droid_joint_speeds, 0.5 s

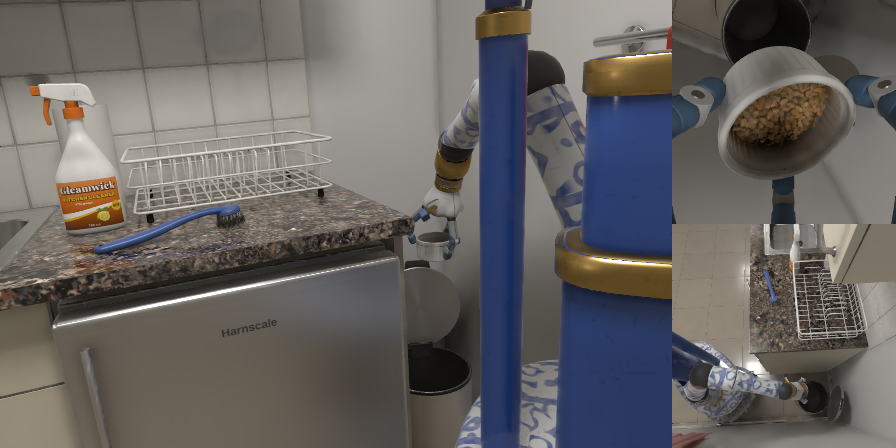R joints -66 24 -31 97 22 44 -19, 459 368 764, 23 25 -94, 66 67 34, 84, tips 0 -50 146, 45 26 147, -42 23 146. Torso joints 259. Camera -665 72 1133, 87 43 -26, 42 -90 -8

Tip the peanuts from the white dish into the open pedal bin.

[0.15, 0.63, 0.12, -0.24, 0.33, -0.33, 0.03, 0.51, 0.000, 0.000, 0.000, 0.000, 0.000, 0.000, 0.000, 0.000, 0.000, -0.001]
